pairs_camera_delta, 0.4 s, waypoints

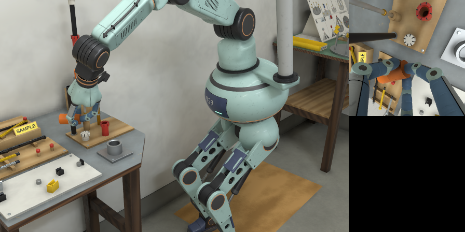R -281 5 1265, -26 68 69, 45 71 -54, 16, tips 0 -23 145, 2 2 144, -21 12 145. Camera 669, 0 -90 -44

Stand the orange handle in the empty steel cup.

position x=+9 y=-8 z=-9 rotation rx=+8.8 ry=-11.0 rz=-8.3 grip=-15 thumb thumb_x=+0 thumb_y=+14 thumb_z=-6 index index_x=-14 index_y=-9 index_z=-11 middle middle_x=+16 middle_y=-13 middle_z=-10
